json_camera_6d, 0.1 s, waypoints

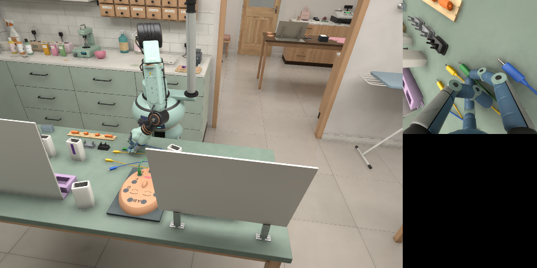R -358 70 1238, -67 58 47, 73 63 27, 14, tips 0 28 101, 8 3 144, -8 3 144. Base. Camera 755, 4 -84 -54
{"arm": {"position": [-0.358, 0.070, 1.238], "rotation": [0.139, -0.526, 0.839, 0.730, 0.627, 0.272], "gripper": 0.014, "thumb": [0.000, 0.028, 0.101], "index": [0.008, 0.003, 0.144], "middle": [-0.008, 0.003, 0.144]}, "base": [0.000, 0.000, 0.000]}

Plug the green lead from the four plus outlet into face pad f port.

{"arm": {"position": [-0.353, 0.058, 1.230], "rotation": [0.124, -0.527, 0.841, 0.733, 0.620, 0.280], "gripper": 0.000, "thumb": [0.000, 0.028, 0.102], "index": [-0.003, 0.003, 0.138], "middle": [0.002, 0.002, 0.139]}, "base": [0.000, 0.000, 0.000]}
